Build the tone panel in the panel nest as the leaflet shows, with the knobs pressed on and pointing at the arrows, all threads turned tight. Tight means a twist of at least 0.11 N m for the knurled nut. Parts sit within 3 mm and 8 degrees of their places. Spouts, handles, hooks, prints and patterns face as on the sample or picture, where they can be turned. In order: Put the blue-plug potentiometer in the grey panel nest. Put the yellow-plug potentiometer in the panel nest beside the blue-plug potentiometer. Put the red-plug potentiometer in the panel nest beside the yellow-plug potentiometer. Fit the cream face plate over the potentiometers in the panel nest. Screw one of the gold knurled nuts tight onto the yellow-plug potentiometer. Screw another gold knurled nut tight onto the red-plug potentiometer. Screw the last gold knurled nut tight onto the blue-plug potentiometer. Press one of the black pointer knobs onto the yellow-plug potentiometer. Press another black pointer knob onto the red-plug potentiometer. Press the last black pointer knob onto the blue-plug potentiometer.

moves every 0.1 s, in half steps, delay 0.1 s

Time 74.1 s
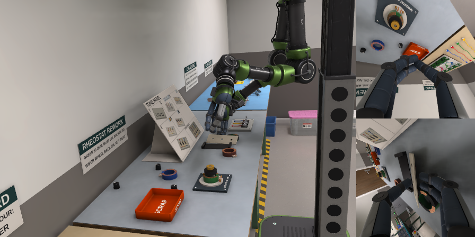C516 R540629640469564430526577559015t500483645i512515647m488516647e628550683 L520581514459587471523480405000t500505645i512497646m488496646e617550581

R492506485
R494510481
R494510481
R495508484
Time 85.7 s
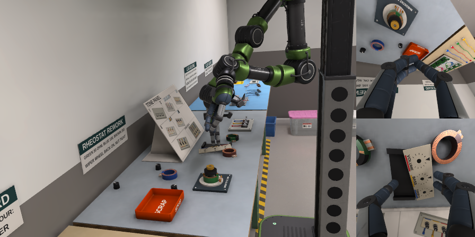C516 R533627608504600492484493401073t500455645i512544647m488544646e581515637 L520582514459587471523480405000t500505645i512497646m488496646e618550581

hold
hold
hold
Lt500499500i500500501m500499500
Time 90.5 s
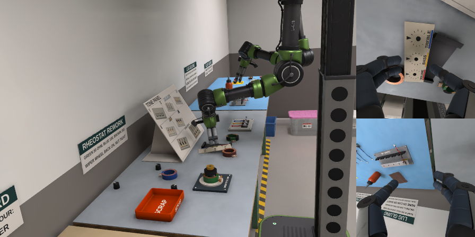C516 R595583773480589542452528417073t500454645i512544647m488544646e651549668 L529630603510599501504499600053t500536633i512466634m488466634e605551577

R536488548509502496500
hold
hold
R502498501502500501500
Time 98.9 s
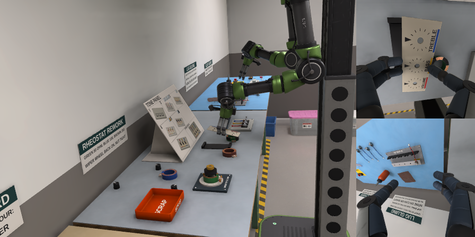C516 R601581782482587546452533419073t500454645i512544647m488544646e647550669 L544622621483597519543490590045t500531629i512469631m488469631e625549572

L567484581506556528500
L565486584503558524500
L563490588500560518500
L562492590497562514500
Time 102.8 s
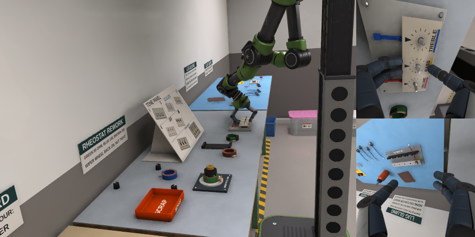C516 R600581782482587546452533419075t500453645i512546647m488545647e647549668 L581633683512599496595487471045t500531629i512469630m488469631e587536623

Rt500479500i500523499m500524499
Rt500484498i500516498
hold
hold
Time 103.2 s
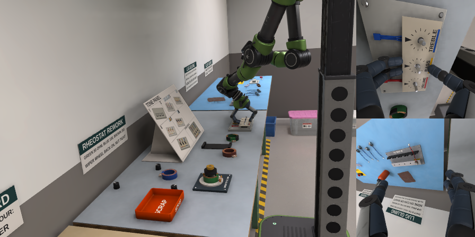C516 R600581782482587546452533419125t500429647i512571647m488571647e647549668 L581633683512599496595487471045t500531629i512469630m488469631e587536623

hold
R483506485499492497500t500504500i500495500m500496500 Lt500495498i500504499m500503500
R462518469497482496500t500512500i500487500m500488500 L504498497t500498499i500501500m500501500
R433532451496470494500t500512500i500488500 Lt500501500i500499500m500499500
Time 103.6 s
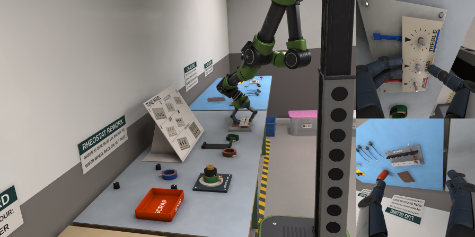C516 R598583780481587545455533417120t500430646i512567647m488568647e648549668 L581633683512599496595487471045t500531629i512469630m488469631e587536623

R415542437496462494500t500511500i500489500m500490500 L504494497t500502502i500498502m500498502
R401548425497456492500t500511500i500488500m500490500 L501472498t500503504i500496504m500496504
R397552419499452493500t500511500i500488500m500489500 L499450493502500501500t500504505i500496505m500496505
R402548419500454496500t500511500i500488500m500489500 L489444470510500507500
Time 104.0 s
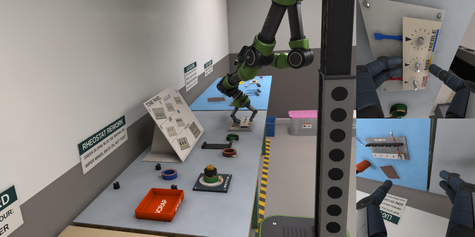C516 R582590769475589539478534408091t500445646i512552647m488554647e652549668 L581630683512599496595487471053t500535632i512465634m488465635e588538620

R411546424502456496500t500511498i500488495m500489499 L478452437517500515500t500502502
R415544424503456499500t500511494i500488491m500489495 L466462404522502522500
R412548417504452497500t500512489i500487485m500489490 L456468379528502530500
R405552409504450497500t500513486i500489488m500487485 L446474363528502532500
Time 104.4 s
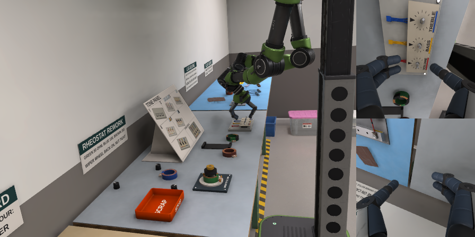C516 R568598757469589534500535406065t500457642i512538640m488542644e655549670 L577623674503600505595498470056t500537634i512464636m488464636e594546604

R401556407504448496500t500511489i500490493m500489488 L442480354528502534500
R399556407505448494500t500511494i500490498m500490493 L440480353522504531500
R398556408504448488500t500510498i500488500m500490498 L439480355516504530500
R396554409502448483500t500511500i500495500m500488500 L438478357510506530500
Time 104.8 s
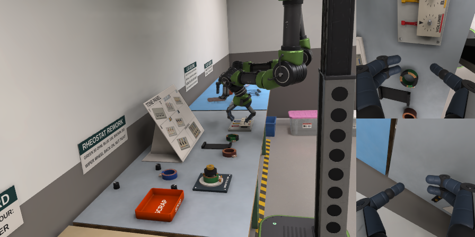C516 R549609739463590525533538413034t500473630i512523631m488526631e653550676 L565619647484596522593523470056t500537634i512464636m488464636e610551572

R395554411498450477500t500506500i500494500m500495500 L438478357503506529500
R392552412495450470500t500505500m500495500 L438476357496504525500
R391552414490450461500t500502499i500496499m500499499 L437476358491504522500
R394550417486452457500i500499500m500497500 L437476358486504520500
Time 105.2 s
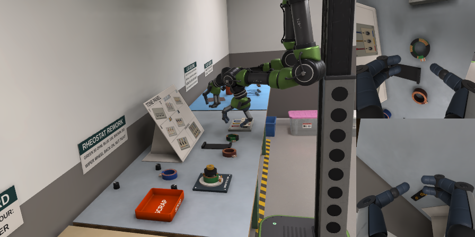C516 R534617725471594516559531425021t500480630i512518631m488519631e644551681 L556615626472593524588535468056t500537634i512464636m488464636e621549564

R399548424484456456500 L436478360481504520500
R414542434484462461500 L436478360478502518500
R436532450487470469500 L436476360474502516500
R460522469490480479500 L440474358473500513500
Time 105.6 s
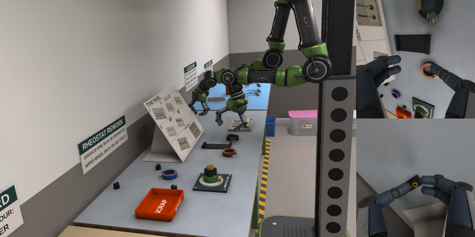C516 R516626711496600502582505443019t500481629i512517631m488517631e615548686 L543611599462591514583541461056t500537634i512464636m488464636e631547568

R481510484 L444470358472500511500
L450466356471500508500
L453460358472500506500
L456454357474498503500
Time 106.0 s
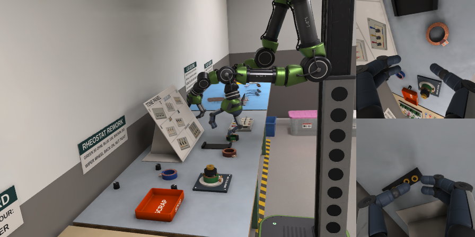C516 R514628709500600500584500446019t500481629i512517631m488517631e610546687 L535607578458591503581539456056t500537634i512464636m488464636e631548573

L459450356475496501500
L462446358475496501500
L465444357476496499500
L467440358476496499500
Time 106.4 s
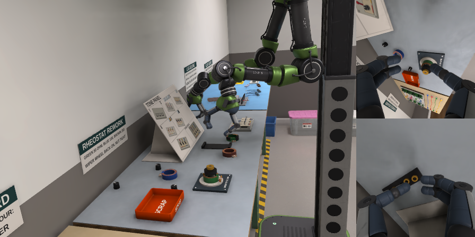C516 R514628709500600500584500446019t500481629i512517631m488517631e610546687 L528598554457590490581533452056t500537634i512464636m488464636e624549578

L468438359479496498500
L471438362479496498500
L473442372480496499500
L477450390483496498500
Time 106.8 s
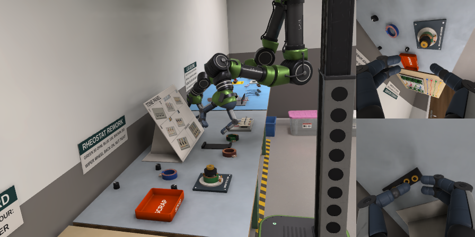C516 R514628709500600500584500446019t500481629i512517631m488517631e610546687 L522587527459588477583526450056t500537634i512464636m488464636e610551578

L482462415487496500500
L490474441
L496484469
hold
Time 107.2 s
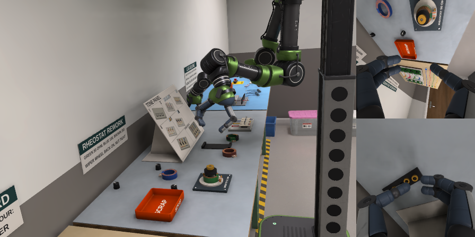C516 R514628709500600500584500446019t500481629i512517631m488517631e610546687 L520582515459587472583523450056t500537634i512464636m488464636e604551575

hold
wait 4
L504500502
hold
hold
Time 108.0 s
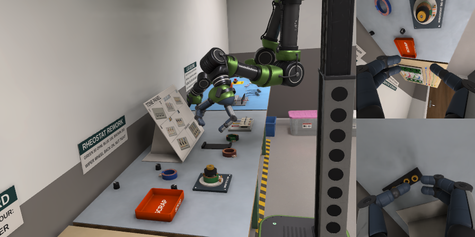C516 R514628709500600500584500446019t500481629i512517631m488517631e610546687 L520581515459587472583523450056t500537634i512464636m488464636e604551575

hold
R497508501
R495518502
R495528502
R499532502501502498500
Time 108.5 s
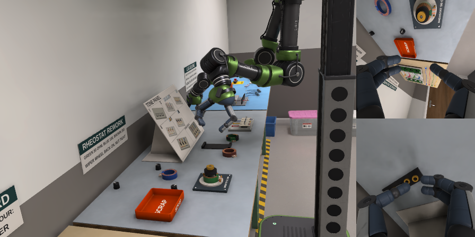C516 R513630709500600500584500446019t500481629i512517631m488517631e608546687 L520581515459587472583523450056t500537634i512464636m488464636e604551575

R500530500
R502524501
hold
hold
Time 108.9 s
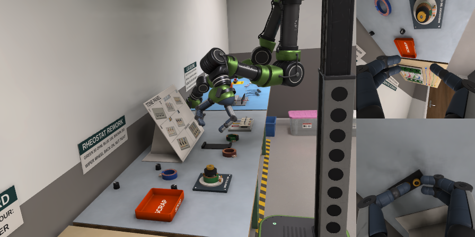C516 R513635709501600500584500446019t500481629i512517631m488517631e606545687 L520581515459587472583523450056t500537634i512464636m488464636e604551575

R502500501
hold
hold
R498498499t500504501i500495500m500496500
R495498497m500495500
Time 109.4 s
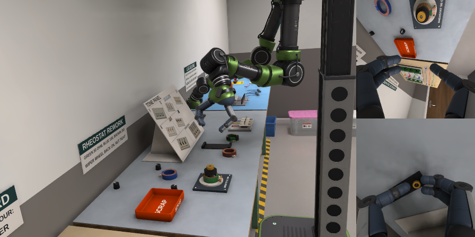C516 R513635710501600500584500446019t500481629i512517631m488517631e606545687 L520581515459587472583523450056t500537634i512464636m488464636e604551575

Rt500505501i500494500m500495500
R498498499t500505500i500494500m500495500
R502498501t500506500i500494500m500495500
Rt500506500i500499500m500495500
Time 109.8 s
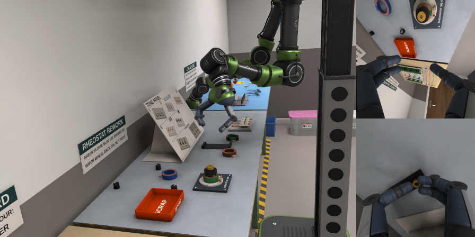C516 R512635709501600500584500446006t500487630i512511631m488511631e605544687 L520581515459587472583523450056t500537634i512464636m488464636e604551575

Rt500500499i500501499m500495500
Rt500502498i500497498m500499499
Rt500503497i500495497m500498498
R502496501t500504498i500495498
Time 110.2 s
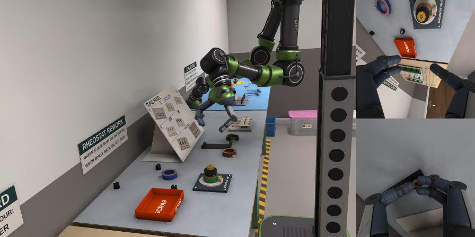C516 R512635709501600500584500446003t500489629i512510631m488508631e605544687 L520581515459587472583523450056t500537634i512464636m488464636e604551575

R503480499499498502500
R505460494501498507500i500497499
R516444477503496524500i500497499
R531438455505494543500
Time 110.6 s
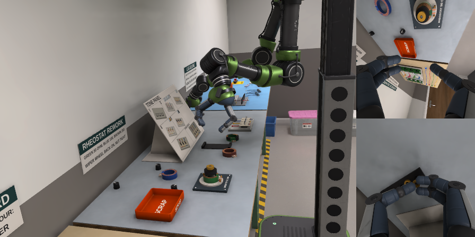C516 R512631709498600501584502446000t500491629i512509631m488507630e607545687 L520581515459587472583523450056t500537634i512464636m488464636e604551575

R545434433507490557500t500503499
R552432414507486562500i500496498
R552434401506484555500t500503498m500499499
R548442392502482544500
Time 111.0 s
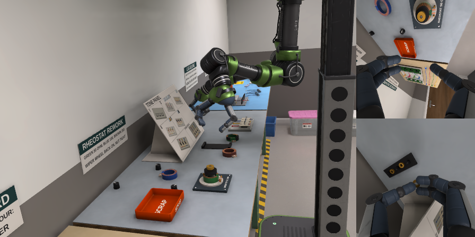C516 R518620698468595503582530452000t500491629i512509631m488507630e631551683 L520581515459587472583523450056t500537634i512464636m488464636e604551575

R537456396499482529500t500504498
R529470407498484517500m500498500
R521482428497488510500
R515488447497492505500
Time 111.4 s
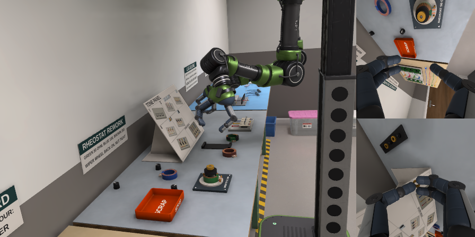C516 R524613681452588500580544460000t500491629i512509631m488507630e647550683 L520581515459587472583523450056t500537634i512464636m488464636e604551575

R508492471
hold
hold
R504500500500498500500
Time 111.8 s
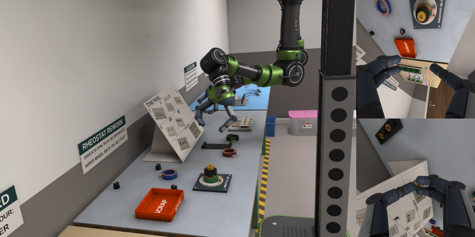C516 R525611675451587498581545461000t500491629i512509631m488507630e650550684 L520581515459587472583523450056t500537634i512464636m488464636e604551575

hold
hold
hold
B496494500
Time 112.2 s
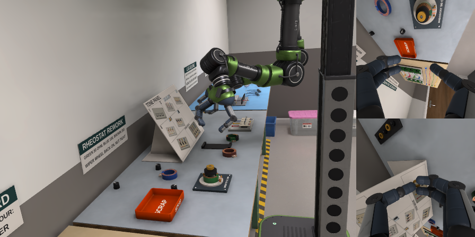C516 R525612675451587498581545462000t500491629i512509631m488507630e650550684 L520581515459587472583523450056t500537634i512464636m488464636e604551575

B488485499
B480473498
R510496507 B472463497
B467455497
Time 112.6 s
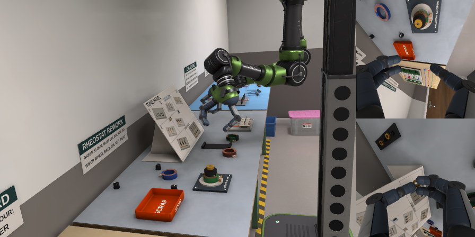C516 R532612680451587498581544462000t500491629i512509631m488507630e656550688 L526582520460587472583523450056t500537634i512464636m488464636e609551579

B462450497
B461448497
B462449497
B465453497
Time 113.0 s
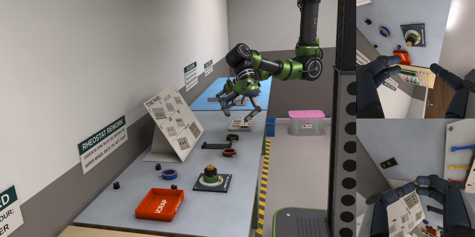C516 R555611698451587498580545461000t500491629i512509631m488507630e677550703 L548581538459587472583523449056t500537634i512464636m488464636e629551594

R497502496500500500500 B469459497
B475467498
R499500497 B482477499
B491487499
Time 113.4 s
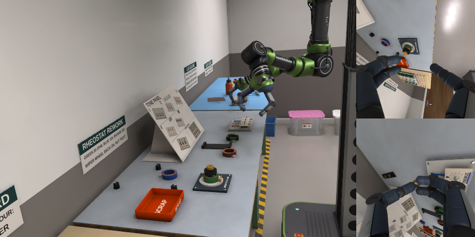C516 R572611711450587498580545460000t500491629i512509631m488507630e695550716 L563581551458586472582523448056t500537634i512464636m488464636e646551607

hold
hold
hold
hold
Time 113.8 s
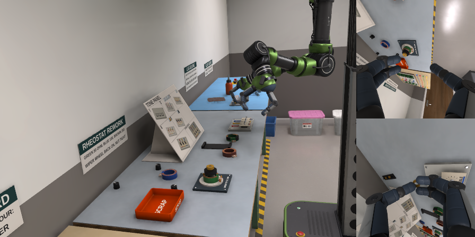C516 R573612712451587498580545460000t500491629i512509631m488507630e698550718 L564582551459587472582523448056t500537634i512464636m488464636e649551610

hold
hold
hold
hold
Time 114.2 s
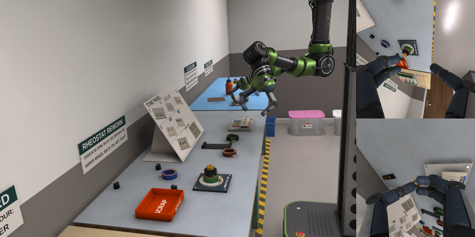C516 R573611712451587498580545460000t500491629i512509631m488507630e698550718 L564581552458587472582523448056t500537634i512464636m488464636e649551610

hold
hold
hold
hold
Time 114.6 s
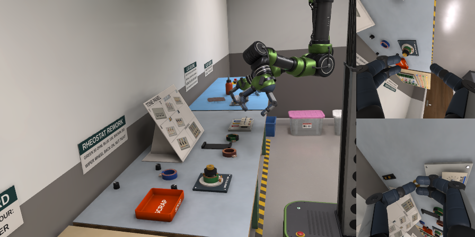C516 R573612712451587498580545460000t500491629i512509631m488507630e698550718 L564582552459587472582523448056t500537634i512464636m488464636e649551610

R510506480504490497500
R516514459508478493500
R524528427513462484500
R525534407516452477500
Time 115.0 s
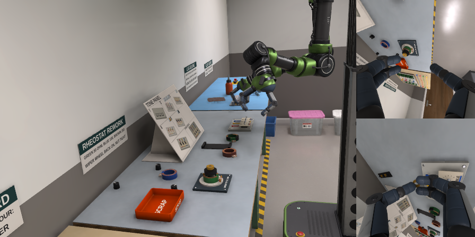C516 R574613708453588497584544467000t500491629i512509631m488507630e698550718 L564581552459587472582523448056t500537634i512464636m488464636e649551610

R522538399516448463500
R518536402517448453500
R515530413515454447500
R509524428513462448500
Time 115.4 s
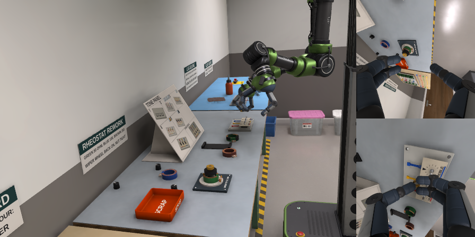C516 R579620692474597496597526497000t500491629i512509631m488507630e692551718 L564581552459587472582523448056t500537634i512464636m488464636e649551610

R507518450508472457500
R506514467505482469500
R506508483502490483500
hold
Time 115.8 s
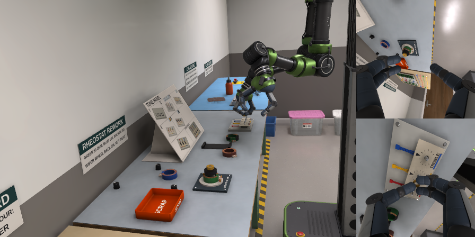C516 R580624683498600500599502514000t500491629i512509631m488507630e680551714 L564582551459587472582523448056t500537634i512464636m488464636e649551610

hold
R502498501
R502498501500500500500
hold
R502502501
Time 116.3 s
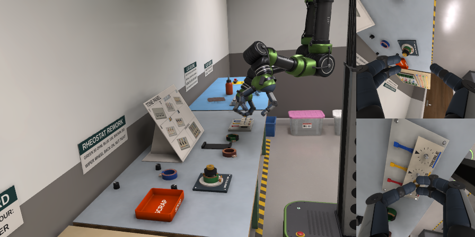C516 R580624682500600500599500515000t500491629i512509631m488507630e678550713 L564581552459587472582523448056t500537634i512464636m488464636e649551610

R504508504500498500500
R507518508500494500500
R507526508
R506530505
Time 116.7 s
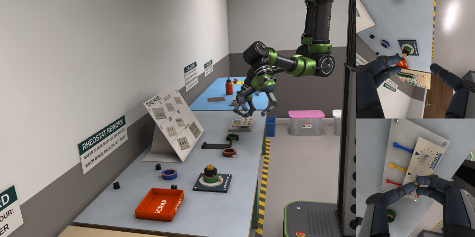C516 R581626683500600500599500517000t500491629i512509631m488507630e678550713 L564581551459587472582523448056t500537634i512464636m488464636e649551610

R504528502
R502522501
R502514501t500505497
hold
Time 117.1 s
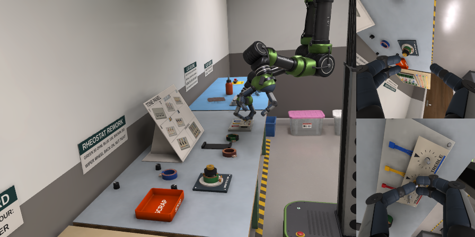C516 R581631683500600500598500518000t500492629i512510631m488507630e677550713 L564581552459587472582523448056t500537634i512464636m488464636e649551610

hold
hold
R504500502500534500500
R504500502500566500500
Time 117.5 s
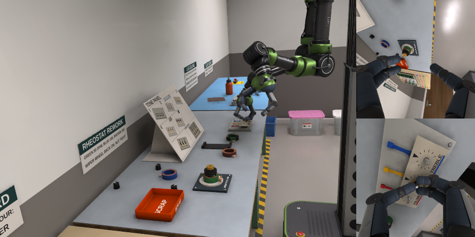C516 R581631683500600500598500517000t500492629i512510632m488507631e677550713 L564581551459587472582523448056t500537634i512464636m488464636e649551610

R504500502500596500500
R504502502500616500500
R504502502502632501500
R504502502502644501500
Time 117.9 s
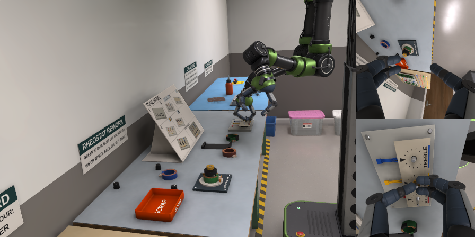C516 R581631683501600499593499463000t500492628i512510632m488507631e674550711 L564581552459587472582523448056t500537634i512464636m488464636e649551610

R504500502502648501500
R504500502502648501500
R504500502503648499500
R504500502503648499500
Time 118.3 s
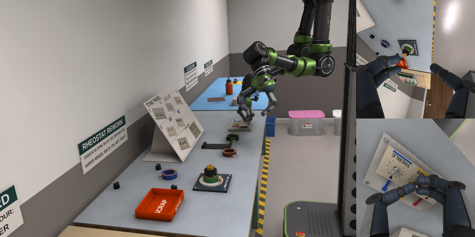C516 R581631684500600499533499406000t500492628i512510631m488507630e662547704 L564581552459587472582523448056t500537634i512464636m488464636e649551610

R504500502503648499500
R504500502501648498500
R504500502501648498500
R502500501499648497500
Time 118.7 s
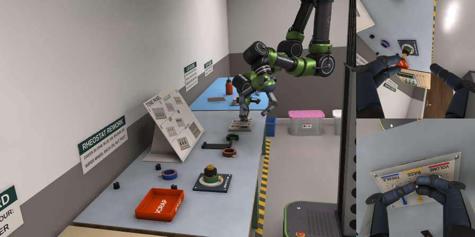C516 R581631684499600500449499414000t500492628i512510631m488507630e648541699 L564581551459587472582523448056t500537634i512464636m488464636e649551610

R503500499499648497500
R503500499499648497500
R504500500498648499500
R503500499500648500500
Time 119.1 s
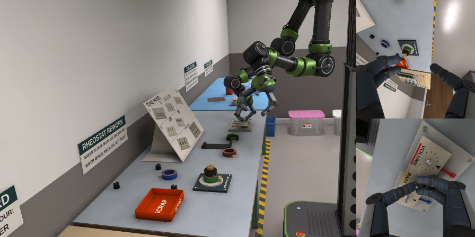C516 R581631683499600500400499493000t500492628i512510631m488507630e639537703 L564581552459587472582523448056t500537634i512464636m488464636e649551610

R503500499498648499500
R503500499498648499500
R503500499498650499500
R502500501498650499500
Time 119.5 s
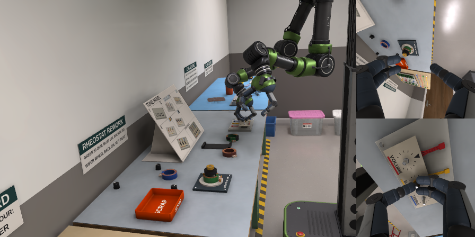C516 R581631683500600501430499571000t500492628i512510631m488507630e648542709 L564581551459587472582523448056t500537634i512464636m488464636e649551610

R502500501497648501500
R502500501497648501500
R504500502499648502500
R504500502499646502500
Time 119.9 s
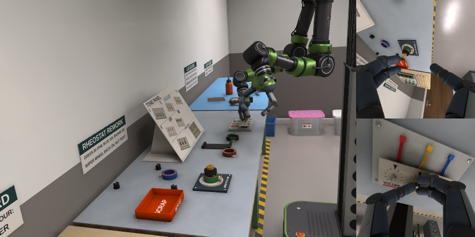C516 R581631683501600501509499600000t500492628i512510631m488507631e663548713 L564581551459587472582523448056t500537634i512464636m488464636e649551610

R502500501498642504500t500503498i500495497
R502502501498628504500
R502500501498614504500
R502500501498598504500
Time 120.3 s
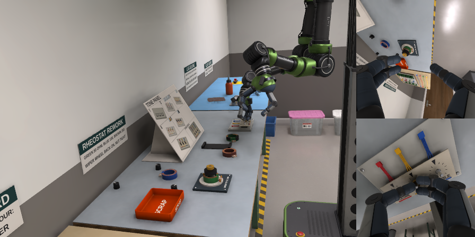C516 R581631683502600501576498565000t500491628i512509631m488507630e674550713 L564581551459587472582523448056t500537634i512464636m488464636e649551610

R502500501500568504500
hold
hold
hold
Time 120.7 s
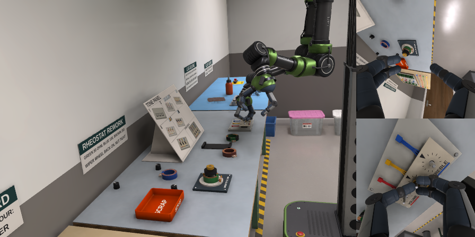C516 R581631683500600500592500540000t500491628i512509631m488507630e676550713 L564581552459587472582523448056t500537634i512464636m488464636e649551610

hold
Rt500503499i500496498
Rt500501500i500499500m500499500
Rt500499500i500501500m500501500
Rt500498500i500502500m500502500
Rt500496500i500504500m500504500
Rt500495500i500505500m500505500
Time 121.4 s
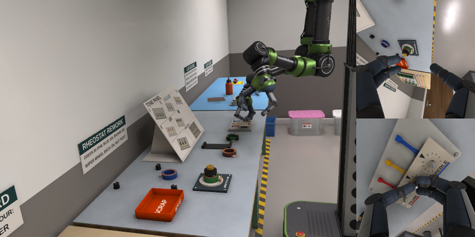C516 R581631683500600500592500540002t500490628i512511631m488508630e676550713 L564581552459587472582523448056t500537634i512464636m488464636e649551610

Rm500505500
hold
R502498501500496500500t500499501i500500499
R502496501500468500500t500499501
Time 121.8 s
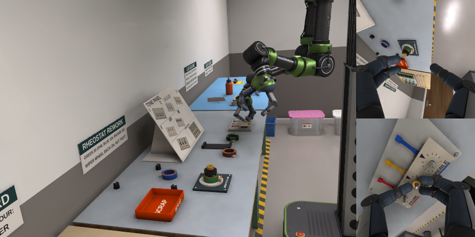C516 R581631683500600500592500540011t500486628i512515631m488513630e676550713 L564581552459587472582523448056t500537634i512464636m488464636e649551610

R502494501500436500500
R503494499498408499500m500501500
R503494499498388499500
R501494498498372499500
